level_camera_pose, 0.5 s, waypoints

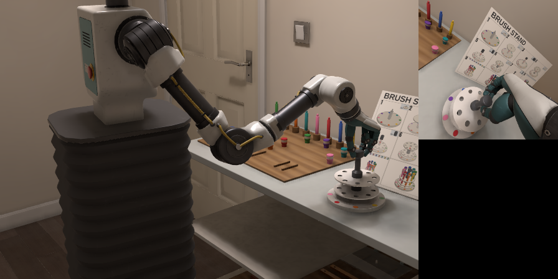R 409 539 1443, 0 100 1, 87 0 50, 22, tips 14 28 124, 23 65 125, 6 65 125, -10 40 61, -21 39 55. Base. Camera 691, -1 32 95, 100 3 0
R602635611500600501587500550022t500500500i500500500m500500500r500500500l500500500 B500500500

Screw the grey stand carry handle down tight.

R602635611500600501584500445007t503520494i498488496m500488496r500501496l500500498
